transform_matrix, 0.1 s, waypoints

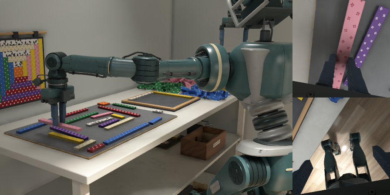R 349 -47 312, 0 0 -100, 0 -100 0, 110. L 46 776 70, -2 1 -100, 66 -75 -2, 21. Base. Camera -1129 782 419, 94 -26 -22, -26 -97 1
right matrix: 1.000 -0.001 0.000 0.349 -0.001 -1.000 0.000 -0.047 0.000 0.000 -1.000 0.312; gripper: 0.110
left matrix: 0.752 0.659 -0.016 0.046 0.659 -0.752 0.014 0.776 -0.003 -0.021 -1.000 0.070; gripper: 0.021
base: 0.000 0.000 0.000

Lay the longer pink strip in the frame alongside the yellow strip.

left matrix: 0.752 0.659 -0.013 0.098 0.659 -0.752 0.006 0.713 -0.006 -0.014 -1.000 0.073; gripper: 0.015
base: 0.000 0.000 -0.001
